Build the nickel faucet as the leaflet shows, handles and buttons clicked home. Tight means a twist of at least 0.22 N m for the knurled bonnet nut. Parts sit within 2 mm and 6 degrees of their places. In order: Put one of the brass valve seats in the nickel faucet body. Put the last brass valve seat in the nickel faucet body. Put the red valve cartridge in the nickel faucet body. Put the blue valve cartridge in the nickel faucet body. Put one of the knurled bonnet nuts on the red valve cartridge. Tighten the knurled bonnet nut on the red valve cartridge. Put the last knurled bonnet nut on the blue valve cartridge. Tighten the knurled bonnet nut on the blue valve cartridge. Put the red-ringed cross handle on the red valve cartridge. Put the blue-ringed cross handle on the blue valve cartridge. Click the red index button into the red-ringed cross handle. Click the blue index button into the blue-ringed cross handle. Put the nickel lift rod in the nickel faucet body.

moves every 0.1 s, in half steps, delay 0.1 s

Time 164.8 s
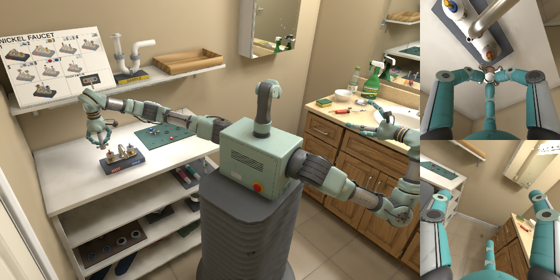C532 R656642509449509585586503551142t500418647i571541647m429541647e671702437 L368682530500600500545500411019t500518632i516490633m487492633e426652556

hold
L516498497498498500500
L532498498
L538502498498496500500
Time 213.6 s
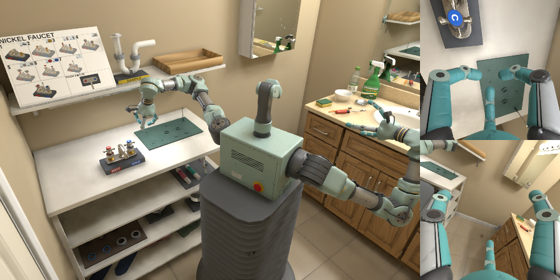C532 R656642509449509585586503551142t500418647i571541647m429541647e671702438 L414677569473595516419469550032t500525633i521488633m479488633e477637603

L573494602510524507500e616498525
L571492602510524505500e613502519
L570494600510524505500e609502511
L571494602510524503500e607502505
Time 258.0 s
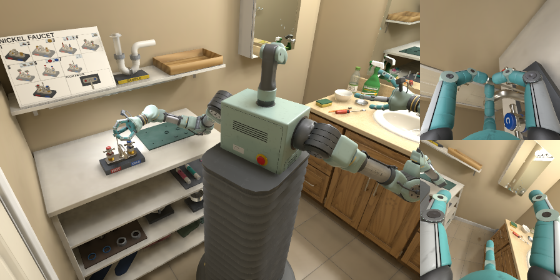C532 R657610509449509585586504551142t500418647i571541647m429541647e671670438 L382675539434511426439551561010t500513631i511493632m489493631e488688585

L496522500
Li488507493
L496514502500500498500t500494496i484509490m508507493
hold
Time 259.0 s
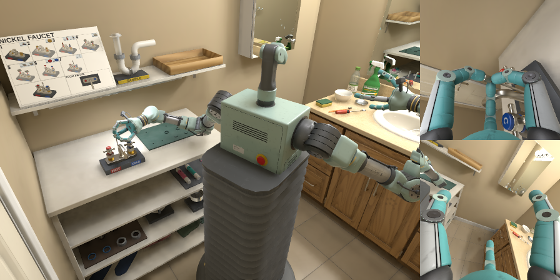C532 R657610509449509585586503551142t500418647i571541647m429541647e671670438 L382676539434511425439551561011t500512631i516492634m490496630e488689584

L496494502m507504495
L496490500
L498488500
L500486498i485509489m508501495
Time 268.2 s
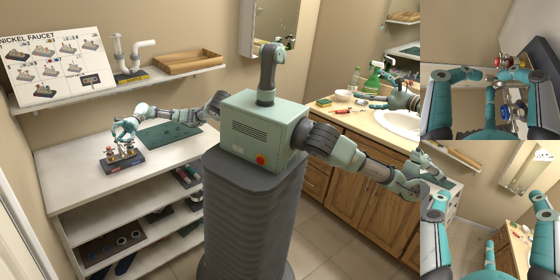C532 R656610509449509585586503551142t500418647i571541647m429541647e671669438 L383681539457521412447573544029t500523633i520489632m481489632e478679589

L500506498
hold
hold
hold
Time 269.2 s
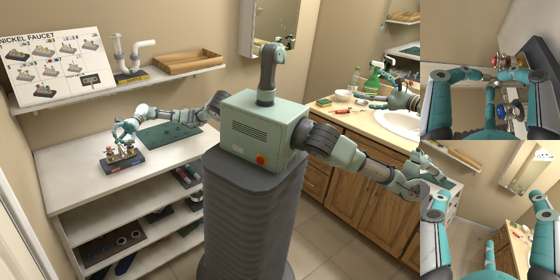C532 R656610509449509585586503551142t500418647i571541647m429541647e671669438 L384683539457521413447572544030t500523633i520488633m481489632e478679589

L500498502
Li499501500
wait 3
L500496498
L500494498
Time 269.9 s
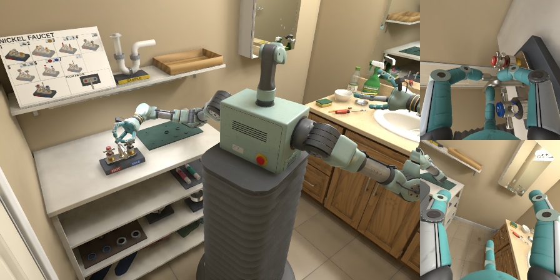C532 R656610509449509585586503551142t500418647i571541647m429541647e671669438 L384682540457522413447572544030t500523633i520488633m481489632e479679589

L498490498
L498488498
L500486498
hold
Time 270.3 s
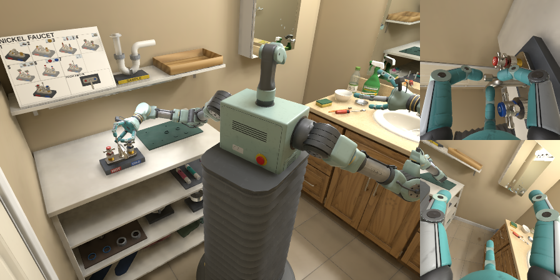C532 R656610509449509585586503551142t500418647i571541647m429541647e671669438 L384681540457522413447572544029t500523633i520489633m481489632e478678590

Li500499500
hold
hold
hold
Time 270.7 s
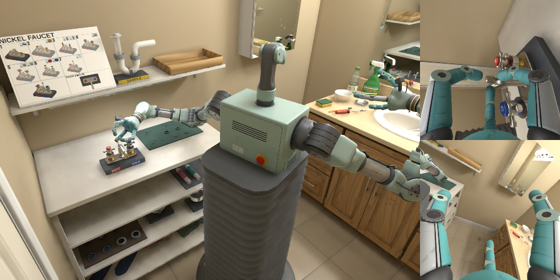C532 R656610509449509585586503551142t500418647i571541647m429541647e671669438 L384680540457522413447572544029t500523633i520488633m481489632e478678590

L504498496500504498500
L508500494500508498500
L509502491500510500500
L508504494500508500500
L504506496
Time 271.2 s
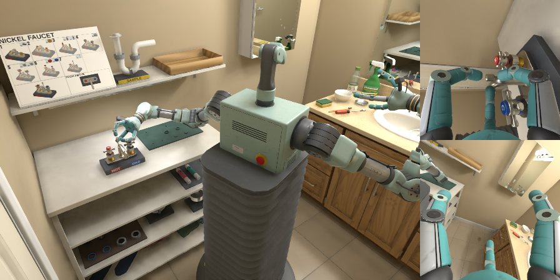C532 R656610509449509585586503551142t500418647i571541647m429541647e671669438 L385681540454522414449573546029t500523633i520488633m481489632e481680590

L500508498
L500506496
hold
hold
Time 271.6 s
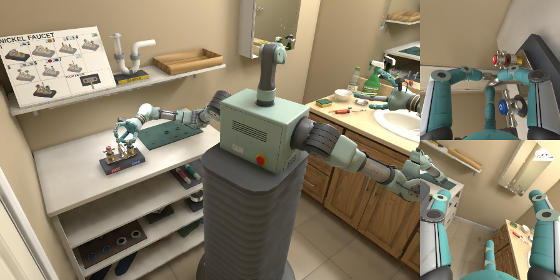C532 R656610509449509585586503551142t500418647i571541647m429541647e671669438 L385682539452522415450573547029t500523633i520488633m481489632e482681589

hold
L498500500
L494500500
L492498502
L492498502
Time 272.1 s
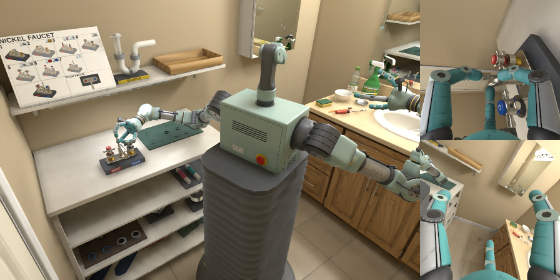C532 R656610509449509585586503551142t500418647i571541647m429541647e671669438 L385682539452522415450573547030t500523633i520488633m481489632e482681589

L492498502i500501499
L492498502
hold
Li500501500
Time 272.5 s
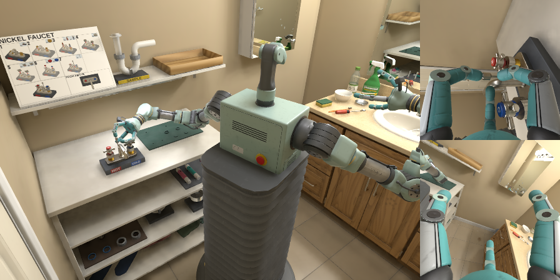C532 R656610509449509585586503551142t500418647i571541647m429541647e671669438 L384682540452522415450573547030t500523633i520488632m481489632e481680589

hold
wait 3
Li499500500
hold
hold
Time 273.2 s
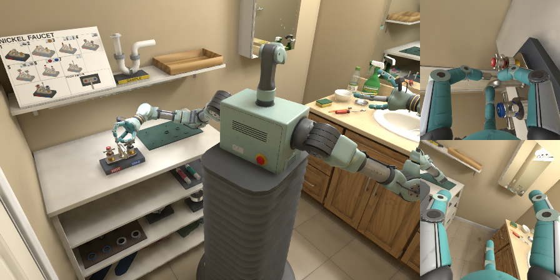C532 R656610509449509585586503551142t500418647i571541647m429541647e671669438 L384682540452522415450573547030t500523633i520489632m481489632e481680589

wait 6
L500498500
hold
hold
hold
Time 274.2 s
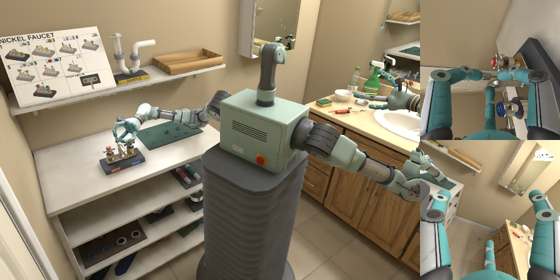C532 R656610509449509585586503551142t500418647i571541647m429541647e671669438 L384682541452522415450573547030t500523633i520488632m481489632e481680589

L498500498
hold
hold
L500498498i499501500
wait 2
L500498498
L500496498
L500494498
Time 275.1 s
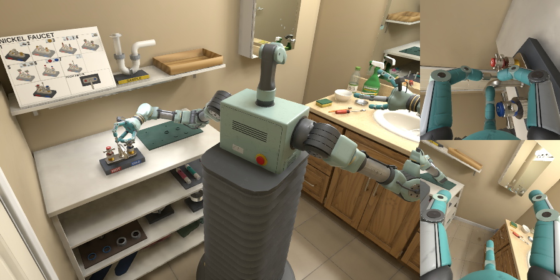C532 R656610509449509585586503551142t500418647i571541647m429541647e671669438 L384682541452522415450573547029t500523633i520488633m481489632e481680589

L500492498i500501500
L500490498
L498490496i501500500
L498492496
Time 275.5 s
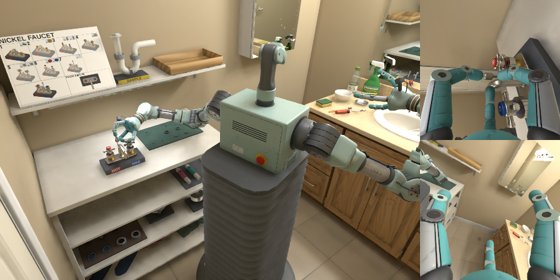C532 R656610509449509585586503551142t500418647i571541647m429541647e671669438 L384681541452522415450573547029t500523633i520489633m481489632e481680589

Li500499500
L500496498
hold
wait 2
L511494509504502498500t500505500i505498500m495497500
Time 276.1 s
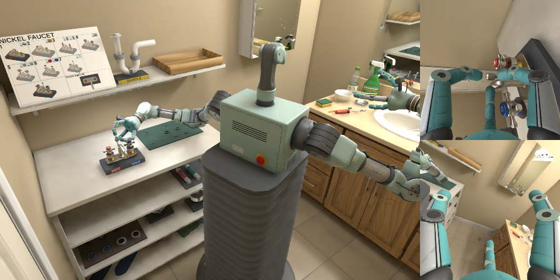C532 R656610509449509585586503551142t500418647i571541647m429541647e671669438 L384680541452522415450573547029t500523633i520488633m481489632e481680590

L519488523510502497500
L530480526520504495500
L533476520530506492500i501499500
L535476510535506490500
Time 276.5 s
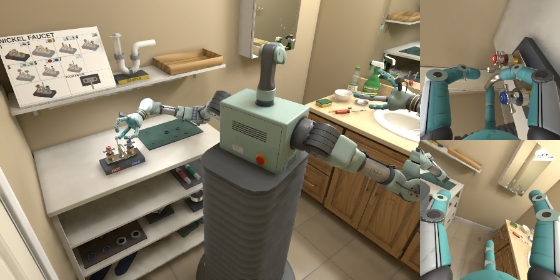C532 R656610509449509585586503551142t500418647i571541647m429541647e671669438 L387679545451530418453570554039t500528633i524487633m476487632e484677593

L530478502539506488500
L528478496539506488500
L526480492539508488500
L523480491539508490500
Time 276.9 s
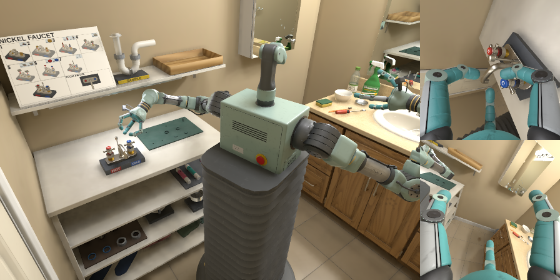C532 R656610509449509585586503551142t500418647i571541647m429541647e671669438 L393676546450552430460558571040t500528633i524486633m476486632e487665601

L523480491539508490500
L523480491539508488500
L523482491539508488500
L523482489539508490500
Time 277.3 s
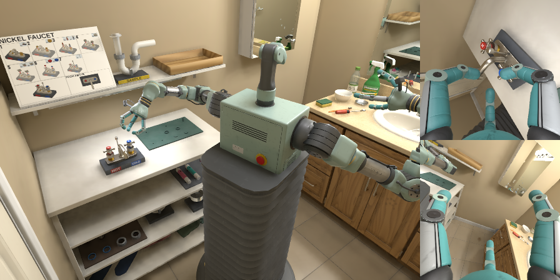C532 R656610509449509585586503551142t500418647i571541647m429541647e671669438 L398673546452571449468540586040t500528633i524486633m476486632e486651605

L523482489541508489500
L523482489541508489500
L523482491539508490500
L523484491539508490500
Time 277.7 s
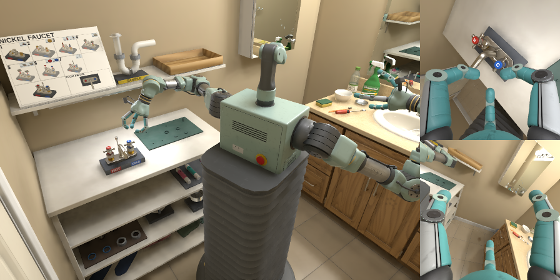C532 R656610509449509585586503551142t500418647i571541647m429541647e671670438 L402670545455584472475518595040t500528633i524486633m476486632e481637606

L523484489539508490500
L523484489539506490500
L521484489537506490500
L517488491530506492500
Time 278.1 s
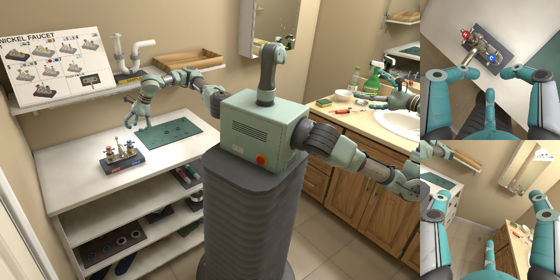C532 R656610509449509585586503551142t500418647i571541647m429541647e671670438 L407668544459591496480496598040t500528633i524486633m476486632e471626603

L512490493522506495500
L508494496
L502496498506500498500
hold
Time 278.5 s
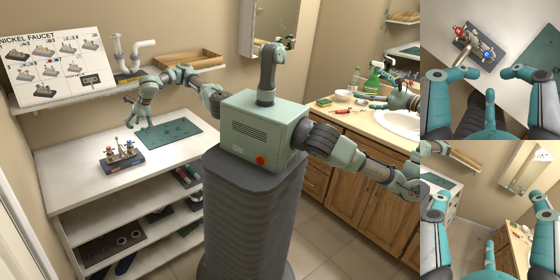C532 R656610509449509585586503551142t500418647i571541647m429541647e671670438 L409666543462592508482484597040t500528633i524486633m476486632e464620599

hold
hold
hold
hold
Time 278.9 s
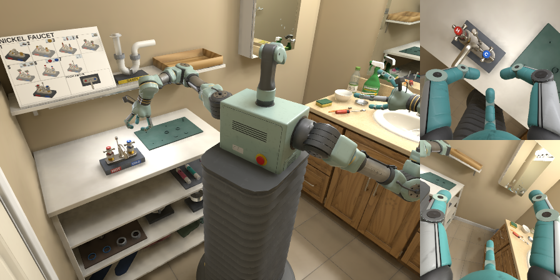C532 R656610509449509585586503551142t500418647i571541647m429541647e671669438 L409666543463592508482484597040t500528633i524486633m476486632e464620599

hold
hold
hold
hold
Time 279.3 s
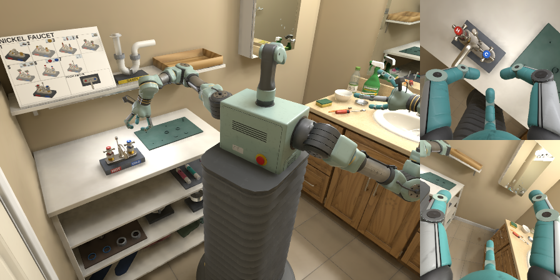C532 R656610509449509585586503551142t500418647i571541647m429541647e671669438 L409667543463592508482484597040t500528633i524486633m476486632e464620599

done
